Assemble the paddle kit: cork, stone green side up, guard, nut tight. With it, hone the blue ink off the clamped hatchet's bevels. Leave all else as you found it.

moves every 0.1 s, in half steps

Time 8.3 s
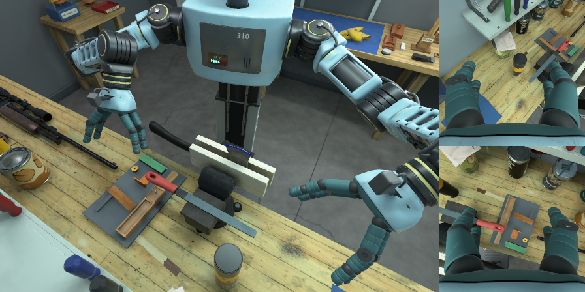C550 R435611347482582446403496526112t519434631i519566631m481566631r481434631e393599423 L540591284428567481474499597112t519566631i519434631m481434631r481566631e598593359

R495504513484538496500e495482502
R496502509490522498500
hold
hold
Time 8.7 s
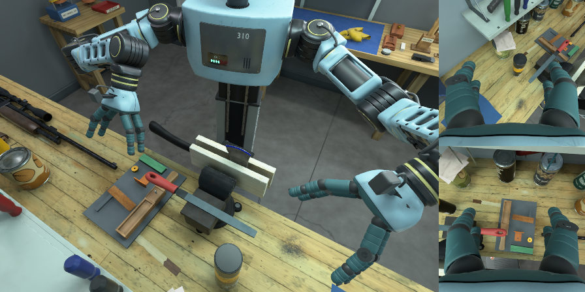C550 R434612348474579444409500542112t519434631i519566631m481566631r481434631e392596423 L540591284428567481474499597112t519566631i519434631m481434631r481566631e598593359

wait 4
R500498504
hold
hold
R500498504
hold
hold
hold
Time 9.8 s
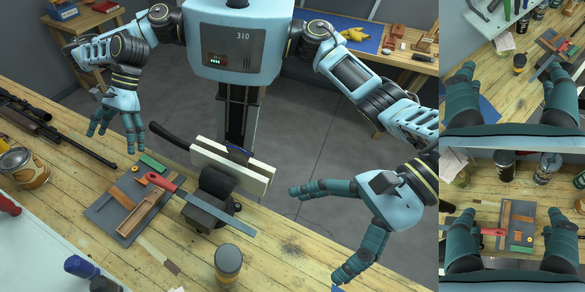C550 R434612349474579444409500542112t519434631i519566631m481566631r481434631e392596424 L540591284428567481474499597112t519566631i519434631m481434631r481566631e598593359

B502496503
B506485512
B510474521
L488498502 B511472523
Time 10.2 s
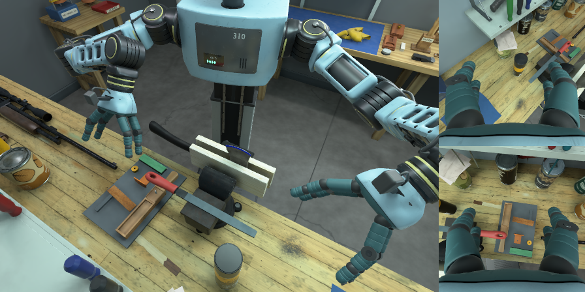C550 R431611344476579443408499538112t519434631i519566631m481566631r481434631e387596419 L541592284429567478470499595112t519566631i519434631m481434631r481566631e595593360

B508480515
hold
hold
hold
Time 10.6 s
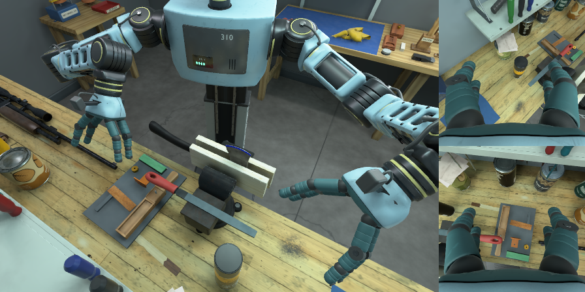C550 R428612342477579443407500537112t519434631i519566631m481566631r481434631e383596415 L538591284429567477469500595112t519566631i519434631m481434631r481566631e592593362

hold
hold
hold
hold
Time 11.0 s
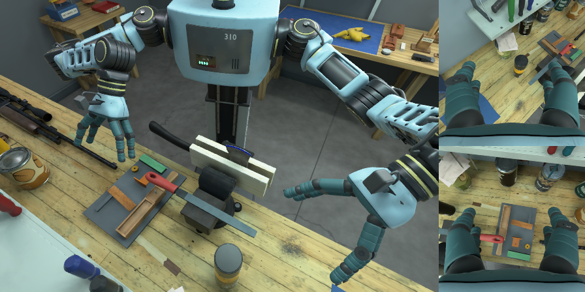C550 R428612342477579443407500537112t519434631i519566631m481566631r481434631e383596415 L538591284429567477469499595112t519566631i519434631m481434631r481566631e593593362

hold
hold
hold
hold
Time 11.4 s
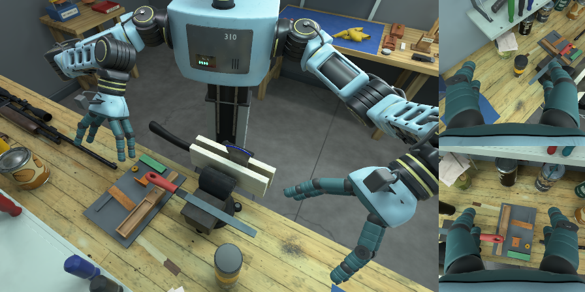C550 R429611343477579443407500537112t519434631i519566631m481566631r481434631e383596415 L539591285429567477469499595112t519566631i519434631m481434631r481566631e593593362

hold
hold
hold
hold
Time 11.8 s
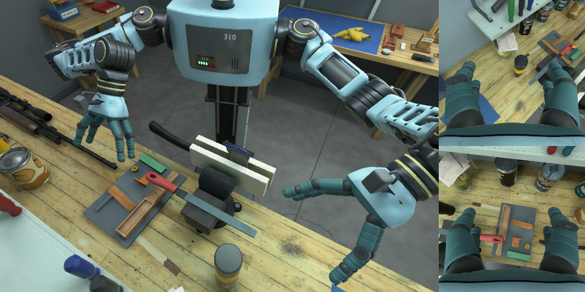C550 R429612342477579443407500537112t519434631i519566631m481566631r481434631e383596415 L539591284429567477469499595112t519566631i519434631m481434631r481566631e592593362

hold
hold
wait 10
R496510505504494501500t500511500i500490500m500490500r500510500
R491522505507486503500t500512500i500488500m500488500r500512500
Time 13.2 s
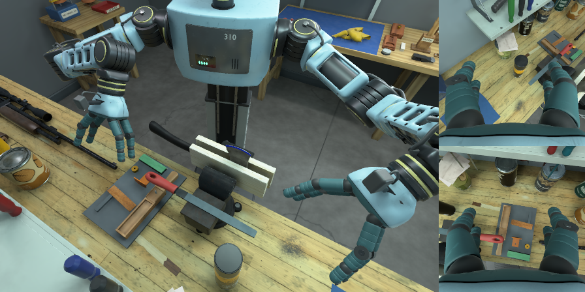C550 R429612342478579443407500536111t519437631i519564631m481564631r481436631e383596415 L539591284429567477469499595112t519566631i519434631m481434631r481566631e593593362

R484540507514478503500t500511500i500489500m500489500r500511500
R480552507517470505500t500511499i500490499m500490499r500510499
R477562508521466506500t500511498i500489499m500489499r500511499
R477566510523462507500t500511493i500489496m500489496r500511496
